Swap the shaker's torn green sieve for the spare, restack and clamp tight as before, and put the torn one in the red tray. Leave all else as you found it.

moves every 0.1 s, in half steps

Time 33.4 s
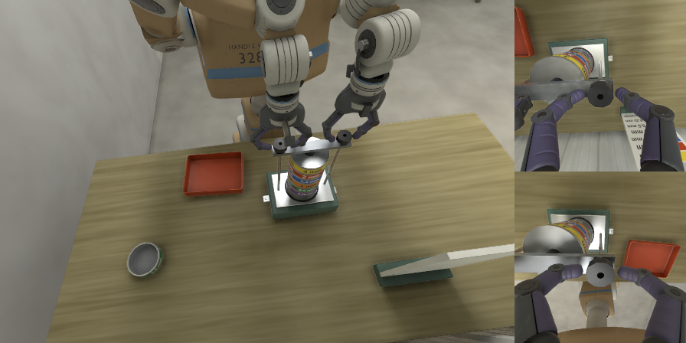C561 R510617333500600500400500491042t500470630i500529631e460537361 L548614338500600500600500508041t500529646i500471646e568534395

R500498504500614502500e508516490 L500496502500614500500e500508494
R500500504500610502500e508506500 L500498502500610500500
R500498502500612500500e506502500 L500498504500612500500e498504496
R498498504500612500500e504504500 L500498504500612500500
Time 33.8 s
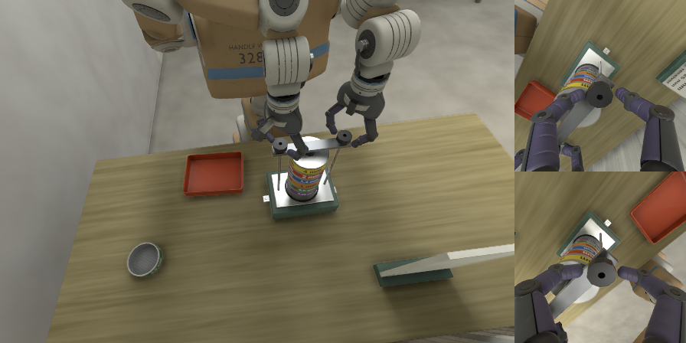C561 R510617333500600500435500576042t500470630i500529631e460539360 L548614338500600500565500424041t500529646i500471646e568534395

R498498502500614500500e504504498 L500498502500614500500e500506494
R498498502500614500500e506504500 L500498502498614500500
R500498502500612500500e506502500 L500498502500612500500e500504496
R500498504500614500500e506502502 L500496504500614500500e498506494
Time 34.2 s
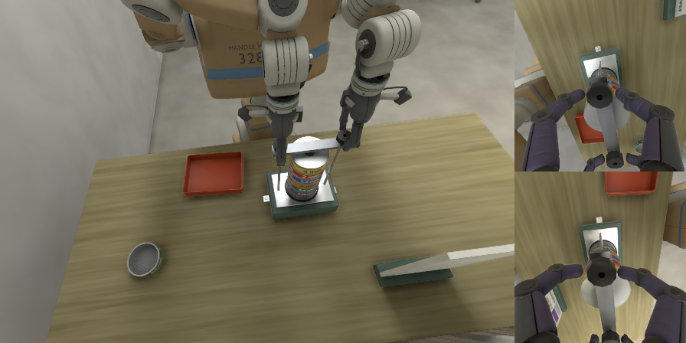C561 R510617333500600500515500599042t500470630i500529631e460539360 L548614338500600500485500401041t500529646i500471646e568534395

R498498504500612500500e506504500 L498498504500612500500e500506494
R498498504500612500500e504506498 L500498504500610500500
R500498502500614500500e504502500 L500498502500614500500e498504496
R500498502500614500500e506502500 L500498502500614500500e500506494
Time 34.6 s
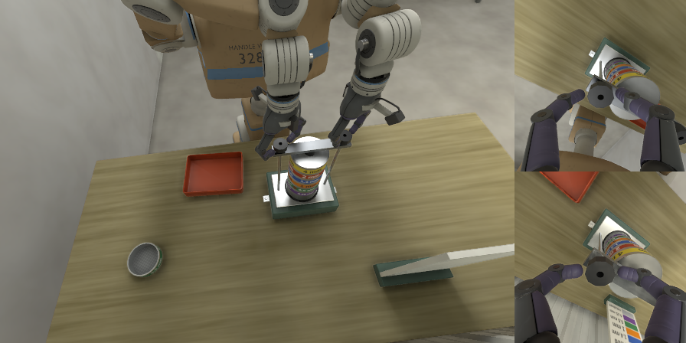C561 R510618333500600500584500554042t500470630i500529631e460539360 L548614338500600500416500445041t500529646i500471646e568534395

R498498502500614500500e504504500 L500498502500614500500e500506494
R498498504500612500500e504506498 L500498504500612500500e498504496
R498498504500612500500e504504498 L498498504500612500500e498502498
R500498504500612500500t500506500i500494500e504502500 L500496502500612500500t500495500i500505500
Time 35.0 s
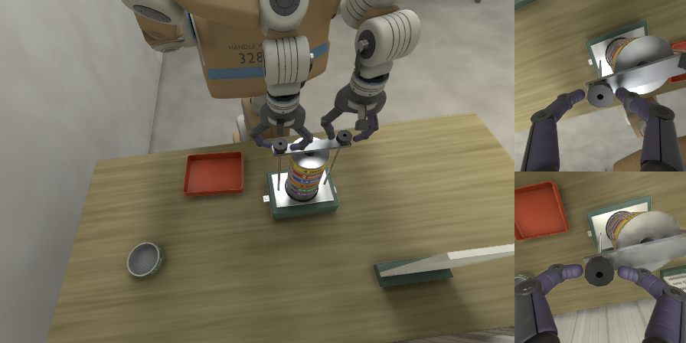C561 R510618333500600500596500473042t500470630i500529631e460539360 L548614338500600500404500527041t500529646i500471646e568534395

R500498502500614500500i500490500e504504500 L500498502500614500500t500498500i500502500
R498498502500606500500i500495500e502506498 L500498504500608500500t500492498i500512497
R498498504500568500500t500498500i500495500 L500498504500568502500t500496500i500504500
Rt500500499i500497498 L500498504500522502500i500503501
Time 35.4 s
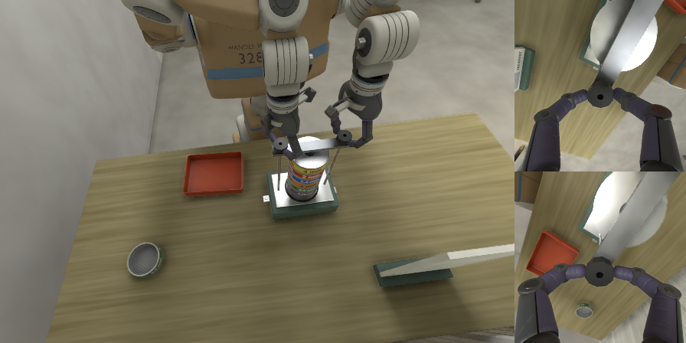C561 R510618333500600500555500417032t500475631i500523631e460540359 L548614338500600500445500584030t500524645i500477645e566532397

Rt500505497i500489495 Lt500498500i500505500
Rt500510495i500484491 Lt500490497i500517495
R500498502500492500500t500510495i500483491 L500498502500492500500t500483493i500526489
R500496504500454500500t500511495i500482491 L500498502500452500500t500482493i500526489
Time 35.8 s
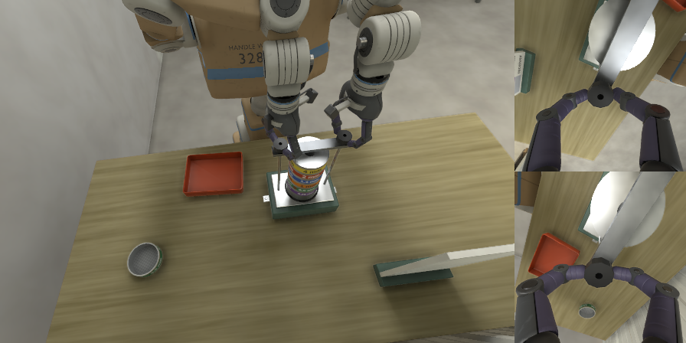C561 R510618333500600500555501416028t500476629i500520630e461540359 L548614338500600500446500584028t500523646i500478646e566532397

R498496504498410498500t500511496 L498498504500410500500t500480493i500527489
R498496504500392498500 L500498504500392500500t500481493
R498496502500388500500e506482520 L500496502500388500500
R498496502500390500500 L500498502500388500500i500527488
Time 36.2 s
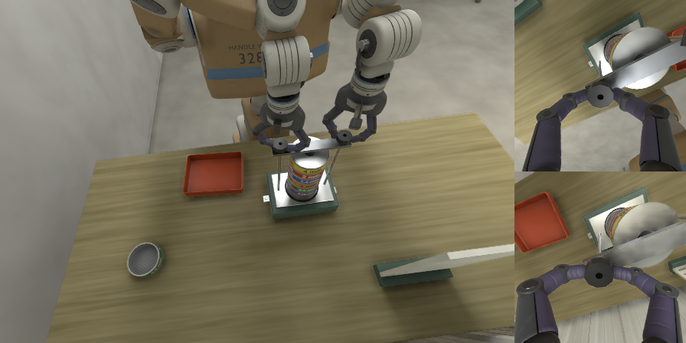C561 R510618333500600500598500478027t500477629i500520630e460536363 L548614338499600500403499522027t500522645i500479646e568534395

R498496502500390500500 L500498502500388498500
R498496500500388500500 L498498502500390498500
R498496500500388498500 L498496502500388500500
R498496500500388498500e502496504 L500496502500386500500
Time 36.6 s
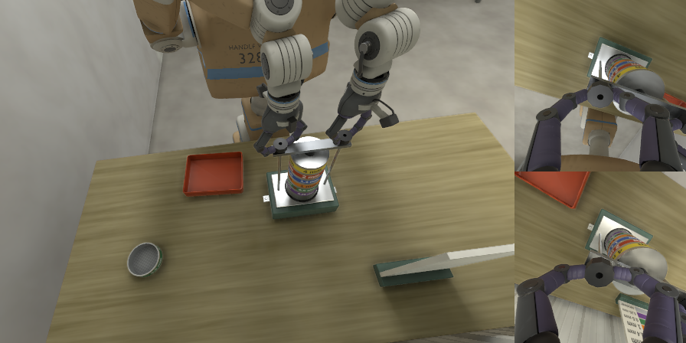C561 R510618334500600501582500558027t500477629i500521630e461533366 L548614338500600500418500442027t500522645i500479646e569538392

R498496500498386500500t500510496i500483492e502500500 L500498502500386500500e498514488
R500496500498386500500 L500498502500388500500e496504496
R500496500500386500500e502502498 L500496504500388500500e496502498
R500496500500386500500t500509496i500483492 L500496504500386500500e494502496
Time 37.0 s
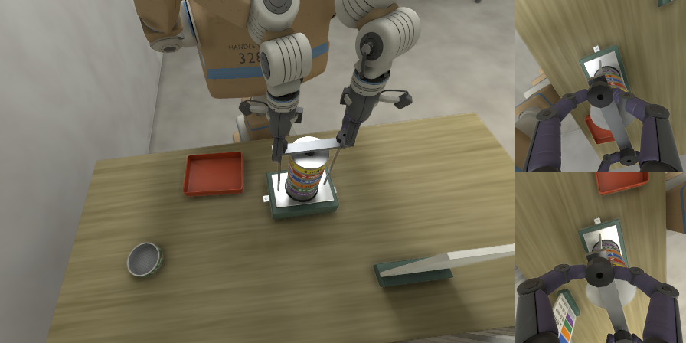C561 R510617334499600500511500599027t500477630i500521630e461533367 L548614338500600500489500401027t500522645i500479646e570540391

R500498500500386498500i500484492e502504496 L500498502500386500500e494502498
R500496500500386498500t500508496e502506494 L500496504500386500500e494502498
R500496500500388500500e504506494 L500496502500386500500e494500498
R502498500500388500500e504504496 L500498502500388500500e494502498
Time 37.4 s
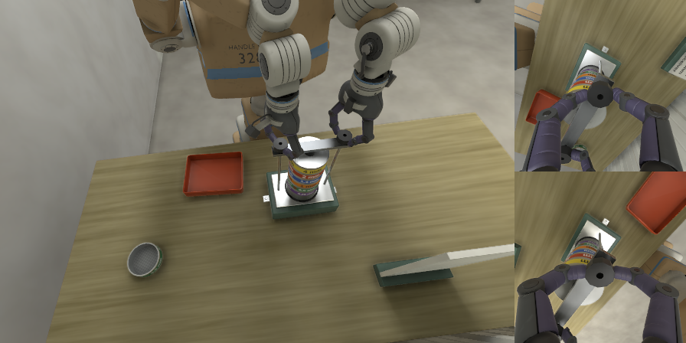C561 R509617334500600500440500580027t500477629i500521630e461533367 L548614338500600500560500420027t500522645i500478646e570539391

R502498500500386500500e504504498 L500498504500388500500e494502500
R502496500500386500500e504504498 L500496504500386500500e496502498
R502496502500388500500e502502498 L500496502500386500500e496504496
R502498502500390498500e502502498 L500498502500388500500e496502498
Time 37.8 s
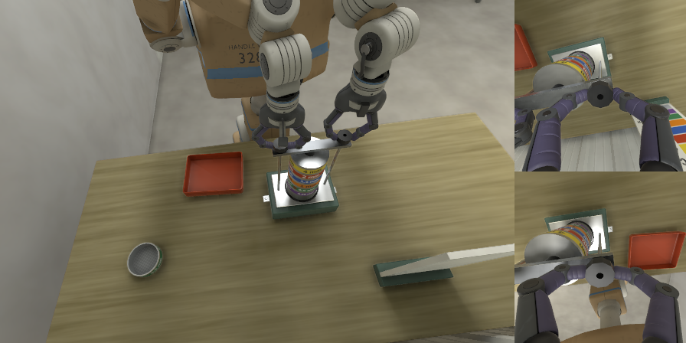C561 R509617333500600500400500497027t500477629i500521630e461533367 L548613338500600500600500503027t500522645i500479646e570539390

R502496502500388498500e502504500 L500496504500388500500e496502500
R502496502498388500500e504504500 L500496504500388500500e498504498
R502496502498386500500e504504498 L500498504500386500500e498504498
R502496502500386500500 L500496504500386500500e498504498
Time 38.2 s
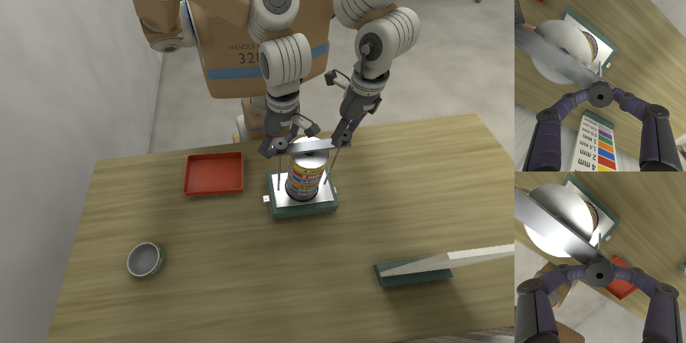C561 R510617333500600500436500423027t500477629i500521630e461532367 L548613338500600500564500577027t500522645i500479646e569539391

R502496502500394500500t500506497i500487494 L500496504500394500500t500486495i500521492e498504498
R500496504500434500500t500502499i500495498 L500496504498434500500t500495499i500508498
R500496504500476500500t500499500i500501500 Lt500501500i500499500
Rt500497500i500503500 L500496504500496500500t500503500i500497500
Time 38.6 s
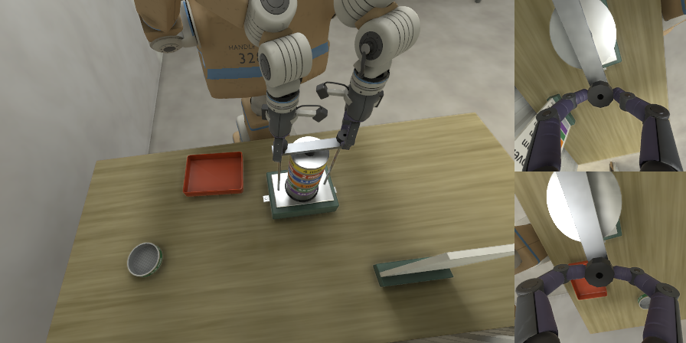C561 R510617333500600500482500402029t500476630i500522631e462531369 L548613338500600500519500598029t500524646i500478646e570539391

R500496502500508500500t500495500i500505500 L500496504500508500500t500505500i500495500
R500496502500548500500t500493501i500508500 L500496504500548500500
R500498502500590500500t500496500i500506500 L500498502500590500500
R500498502500610500500t500499500 L500498502500610500500i500498500
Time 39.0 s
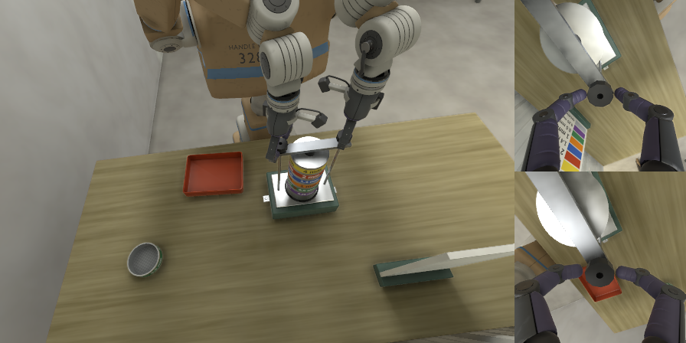C561 R510617333500600500458500409041t500470630i500527631e461532367 L548613338500600500542500591038t500528646i500473646e569538392

R498498502500612500500i500501500 L500498504500612500500t500501500i500498500
R498498504500614500500 L500498504500612500500e490482516
R500498504500614500500 L498498504500612500500t500501500
R500498504500610500500 L500498504500610500500e496500500
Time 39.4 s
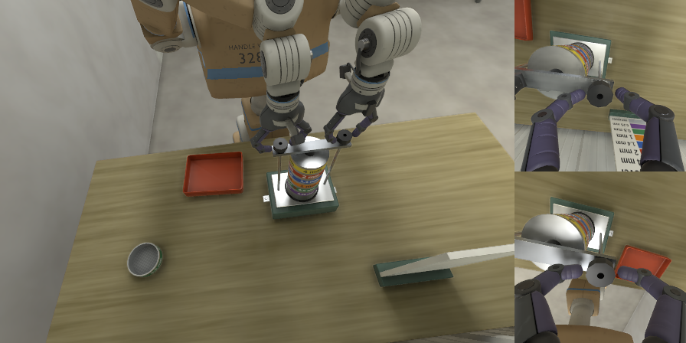C561 R510617333500600500404500472043t500470630i500530631e460536363 L548613338500600500596500528041t500529646i500471646e568534395

R498498502500612502500 L500498502500612500500
R498498502500614502500 L500498502500614500500e500506494
R500498504500610500500e506514490 L500496504500612500500
R500498504500612500500e504506498 L500498504500612500500e500506496
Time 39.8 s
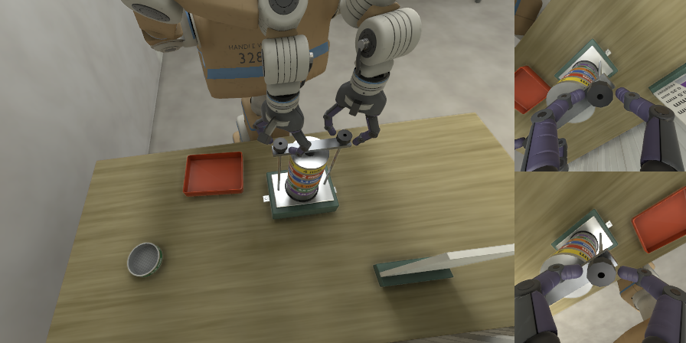C561 R510617333500600500421500561043t500470630i500530631e460539360 L548613338500600500579500439041t500529646i500471646e568534395

R498498504500614502500e506500504 L500498504500614500500
R498498504500612502500e506502502 L500498502500614500500e500506494
R500498504500612500500e504504500 L500498502500614500500
R500500502500614500500e504506498 L498498502500612500500e500506494
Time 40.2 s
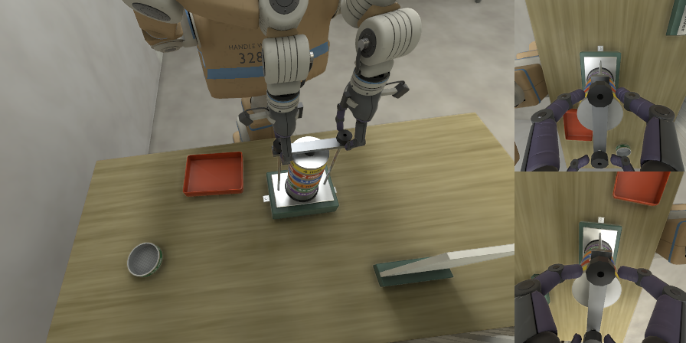C561 R510617333500600500494500600043t500470630i500530631e460539360 L548613338500600500505500400041t500529646i500471646e568534395

R498498502500612500500e504504498 L498496504500610500500
R498498502500614500500e504502500 L500498504500612500500e500504496
R498498504500614500500e504500502 L500498504500614500500e502508494
R500498504500610500500e506504500 L500498502500612500500e500506494
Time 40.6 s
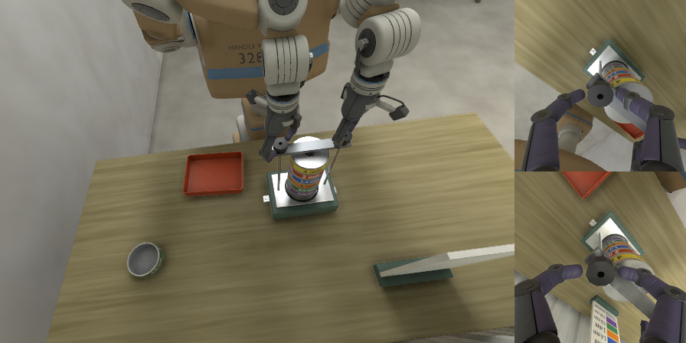C561 R510617333500600500571500570043t500470630i500530631e460539360 L548613338500600500429500429041t500529646i500471646e568534395

R500498502500612500500e506506498 L500498502500614500500e498504496
R498498502500614500500e504504500 L500498504500614500500e498504498
R498498504500612500500e504502500 L500498504500612500500e498504498
R498498504500614500500e504502500 L500498502500614500500e498504496
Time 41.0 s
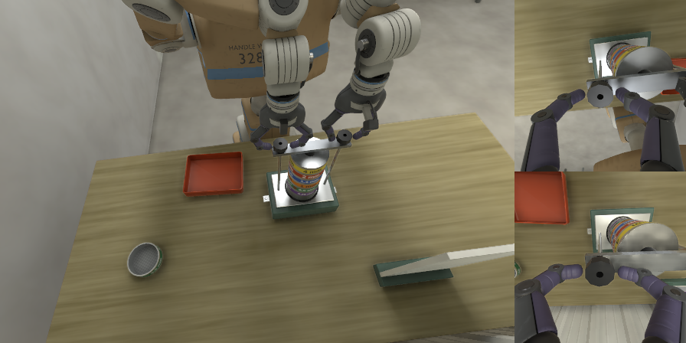C561 R510617333500600500600500493043t500470630i500530631e460539360 L548613338500600500400500508041t500529646i500471646e568534395

R500498502500612500500t500506500i500494500e504504498 L500498502500612500500t500495500i500505500
R500498502500614500500i500489500e504504498 L500498502500612500500t500498500i500503500
R500498504500604500500i500495500 L498498504500604500500t500492498i500512497
R500498504500564500500t500498500i500495500 L500498504500566502500t500496500i500504500
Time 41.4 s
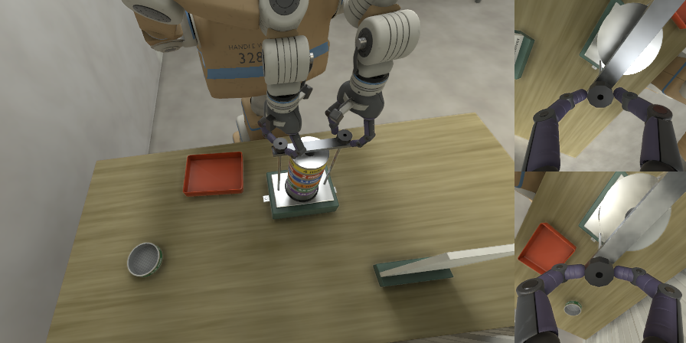C561 R510617333500600500562500422033t500474630i500523631e460540359 L548613338501600500438500579034t500526646i500475646e566532397

R500498502500522500500t500501499i500496498 L502498502500522502500i500500501
Rt500506497i500489494 Lt500498500i500504500
Rt500511495i500484491 Lt500490497i500516495
R500498504500492500500t500512495i500483491 L500498504500492500500t500483493i500526489
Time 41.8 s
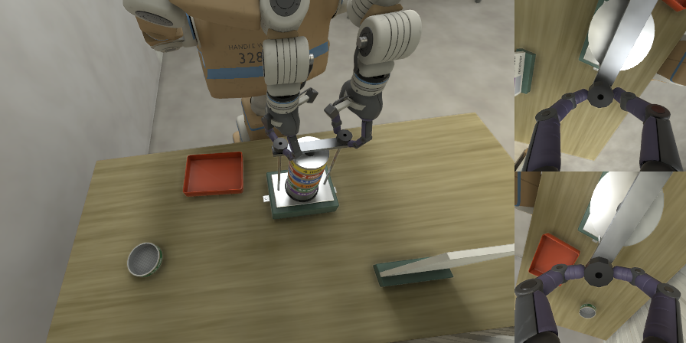C561 R510617333500600500554500416031t500474629i500522630e461541359 L548613338500600500446500584029t500524646i500478646e566532397

R500496504500452500500t500512495i500482491 L500498504500452500500t500482493i500526489
R500496504498410500500i500482492 L500496504500410500500t500481493i500527489
R500496504498392500500e502482518 L500496504500392500500
R500496504500388500500 L500496504500388500500
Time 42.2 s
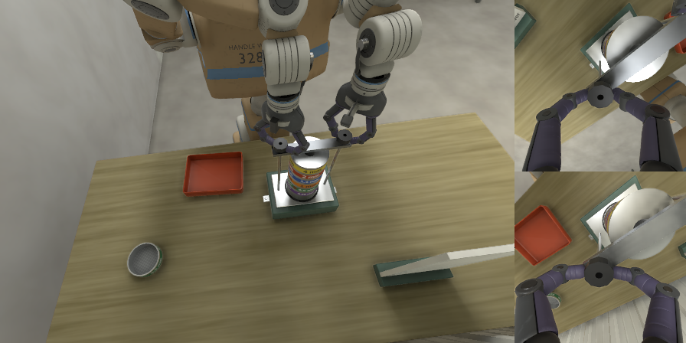C561 R510617333500600500591500458029t500475629i500521630e460538361 L548613338500600500410499543027t500522645i500479646e568534396

R498496504500390500500 L500496504500388498500
R498496502500388500500 L500496502500388498500
R498496502500390500500e506484520 L498496504500390500500
R498496502500390500500 L500496504500390500500
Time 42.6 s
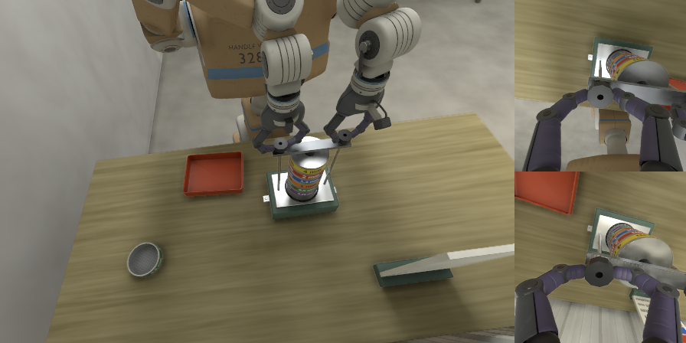C561 R510617333500600500592500540029t500475629i500521630e461534365 L548613338500600500408500461027t500522645i500478646e569537393

R498496502500388500500e504494510 L500496504500388500500
R498496502500386500500e504502500 L498498502500386498500e496514492
R498498500500386500500 L498498502500386498500e490506496
R498498500500388498500e502504498 L500496504500388500500e494502496
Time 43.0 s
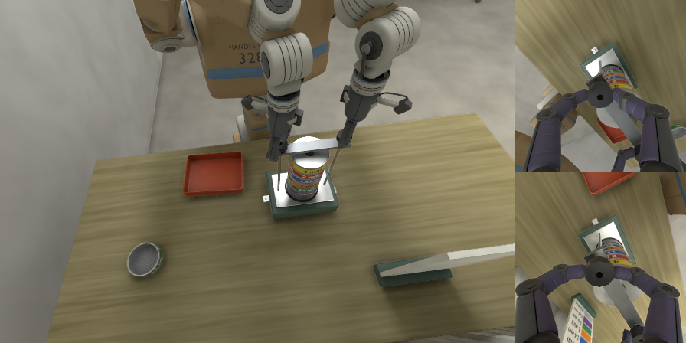C561 R510617334500600500531500595029t500476629i500522630e461532367 L548613338500600500469500405027t500522645i500478646e569539391

R498496500500388500500e502506492 L500496502500388500500e498504498
R500496500500388500500e504506494 L500498502500388500500e496502498
R500496500500390500500 L500498504500388500500e496502498
R500496500500388498500e502502500 L500496504500386500500e496504498
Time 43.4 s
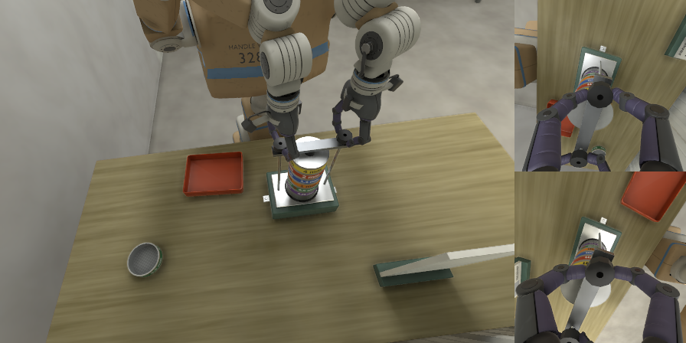C561 R510617334500600501449499586029t500476629i500522631e461532367 L548613338500600500551500414027t500522645i500478646e570539391

R500496500500388498500e500506494 L500496502500388500500e496504498
R500496500498388500500e502504496 L500498502500388500500e496502498
R500496500498386500500 L500496502500386500500e496502498
R502498500500390500500e504504498 L500496502500390500500e496502498
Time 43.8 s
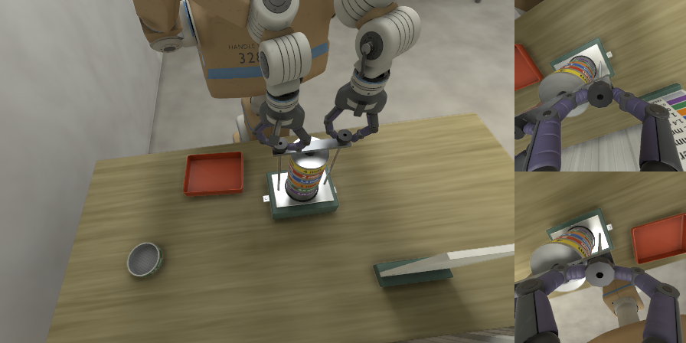C561 R509617334500600500402500518029t500476629i500522631e461532367 L548613338500600500598500482027t500522645i500478646e569539391

R502496500500388500500e502508492 L500498502500388500500e496502498
R502496500500386498500 L500496502500386500500e496502500
R502498502500386500500e504504500 L500496504500386500500e496502498
R502496502500388500500e504506496 L500498504500388500500e498504496
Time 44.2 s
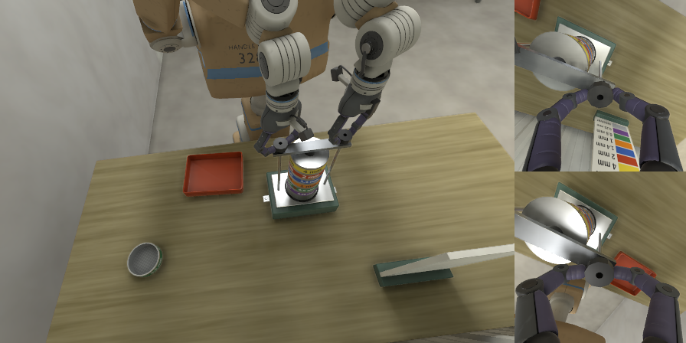C561 R509617333500600500421500439029t500476629i500522631e461532367 L548613338500600500579500561027t500522645i500478646e569539391

R502496502500386500500 L500498502500386500500e498504498
R502496502500396500500e506498506 L500498504500396500500
R502494502500434500500 L500494504500434500500
R502492502 L500492504500476500500
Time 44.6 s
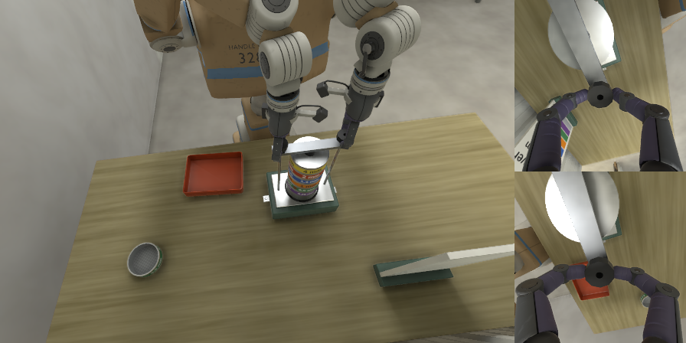C561 R510617333500600500480500402029t500476629i500521630e461531368 L548613338500600500520500598027t500522645i500479646e569540390

R500494504500496500500 L500494504
hold
R500496504
hold
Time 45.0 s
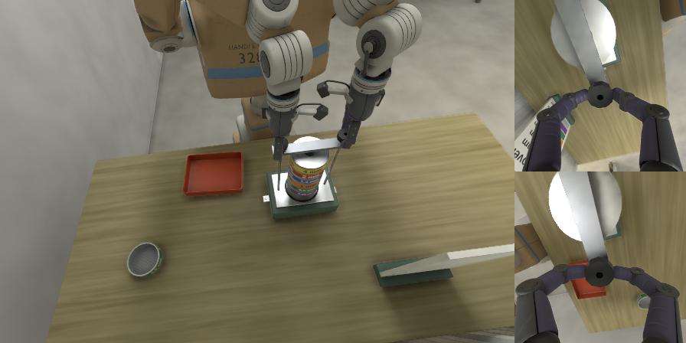C561 R510616333500600500482500402029t500476629i500522630e461531369 L548612338500600500519500598027t500522645i500478646e569540390

hold
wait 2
L500498506
hold
hold
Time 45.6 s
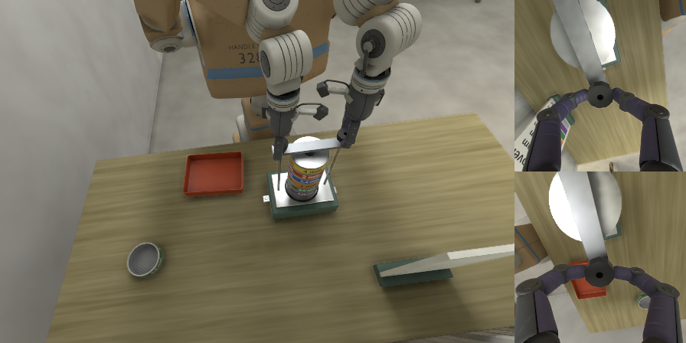C561 R510616333500600500482500402029t500476629i500522630e461531369 L548612338500600500519500598027t500522645i500478646e569540390

hold
R500484502500510500500 L500484504500508500500
R498470502500520500500 L502470504500518500500e484484514
R486468498500524500500 L512468510498522500500e494478518
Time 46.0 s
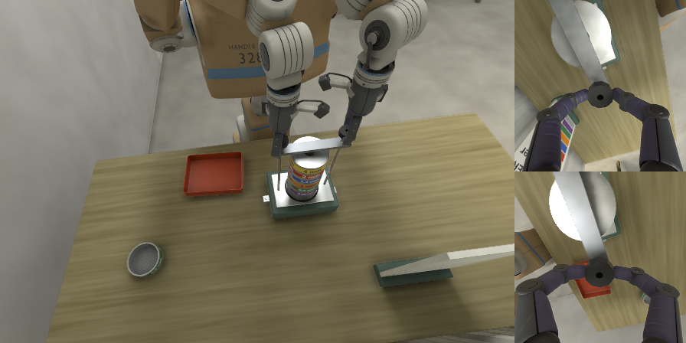C561 R509612333500600500472500404029t500476629i500521630e461530369 L549608338500600500528500596027t500522645i500478646e568538392

R470476490500524500500 L528476516500524500500e516482516
R446484479500526500500 L556486523500528500500
R426494469500528500500 L576494529500528500500
R418502465500530500500e446506475 L582502533500528500500
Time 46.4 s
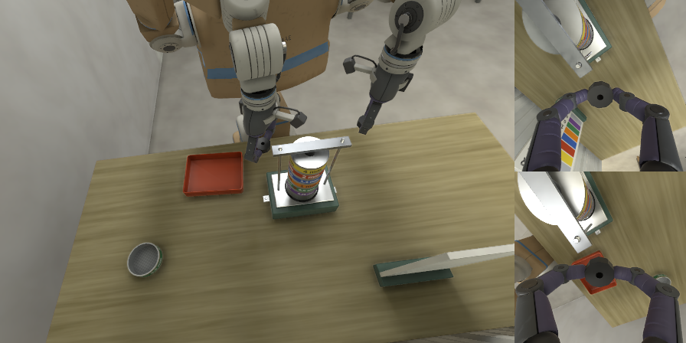C561 R497610327500600500453500411029t500476629i500521630e453528368 L562606343500600500547500589027t500522645i500478646e578533397

R418508465500532500500e446514467 L582510535500528500500
R430520473500532502500e454522463 L570524531500522498500
R444534479500532502500e462530460 L554540523500518498500
R462550486500532502500e470540458 L536558516502512500500
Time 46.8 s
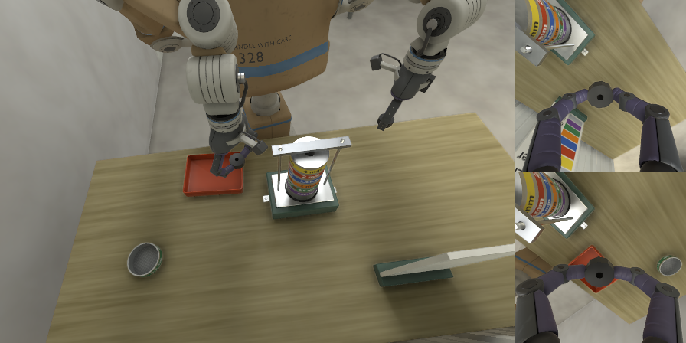C561 R484615322501600501436501423029t500476629i500521630e441532360 L575612348500600499559500581027t500522645i500478646e593533402

R476562492498534502500e475548454 L522572510502508500500
R488574498498534502500e483556454 L510584506e536552470
R494584502500534500500 L502594506e530560466
R500584502500534500500 L500596504
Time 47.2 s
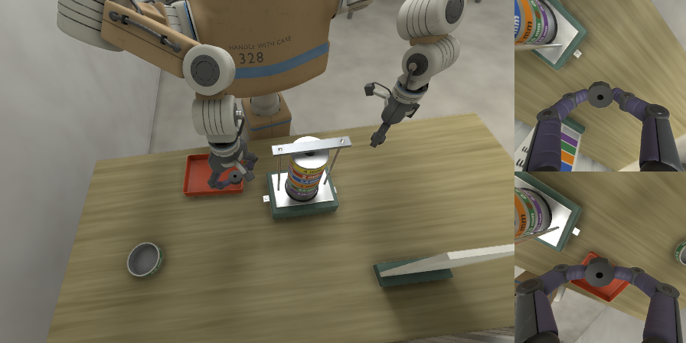C561 R481634320500600501417500445029t500476629i500521630e437544351 L578633349500600501562499578027t500522645i500478646e601543397

R500582502500534500500 L498594502498502500500
R500586504498536500500 L498598504
R500586504498536500500 L498596502e512572468
R498584504500534500500 L500596502
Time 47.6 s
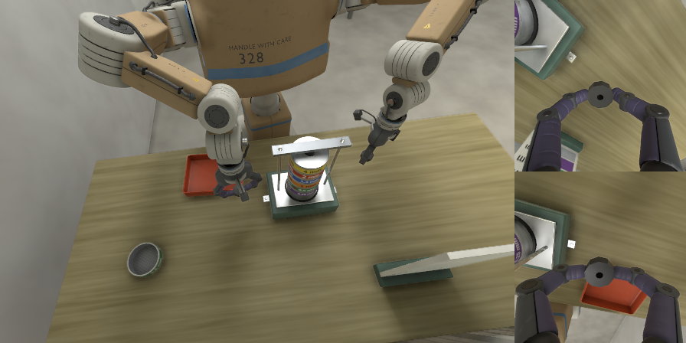C561 R481653320499600500405500469029t500476629i500521630e437556344 L578655349500600500563500578027t500522645i500478646e604556390

R500584502500534498500 L500594502
R500586502498536498500 L498596504e504582476
R498582502498534500500 L498592502
R498584502498534500500t500510496i500481490 L500586504
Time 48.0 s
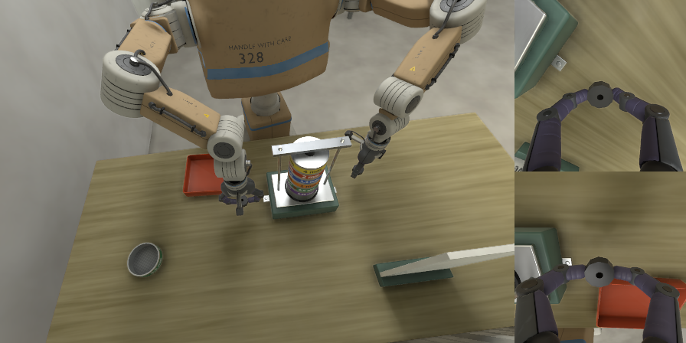C561 R481672320500600501400500495029t500476629i500521630e439570340 L578677349500600501563500578027t500522645i500478646e605573385

R500584502498534500500 L500572502498502500500
R500576504498530500500 L500552502
R498562504500526500500 L500534502
R498544502500518498500 L500522504
